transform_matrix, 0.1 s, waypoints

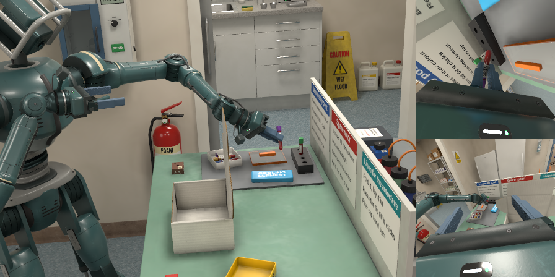R 377 37 1271, 42 90 -7, 90 -43 -2, 110. L 555 558 1001, 60 58 -56, -78 24 -58, 11. Base. Camera 1522 -929 1716, -60 71 -37, 78 63 -7
right matrix: 0.045 0.904 0.424 0.377 0.056 -0.426 0.903 0.037 0.997 -0.017 -0.070 1.271; gripper: 0.110
left matrix: 0.200 -0.775 0.599 0.555 -0.780 0.244 0.576 0.558 -0.593 -0.583 -0.556 1.001; gripper: 0.011
base: 0.000 0.000 0.000

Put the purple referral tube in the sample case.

right matrix: 0.045 0.904 0.425 0.377 0.056 -0.427 0.903 0.037 0.997 -0.016 -0.070 1.270
left matrix: 0.609 -0.610 0.507 0.504 -0.776 -0.325 0.541 0.542 -0.165 -0.722 -0.672 1.001; gripper: 0.008
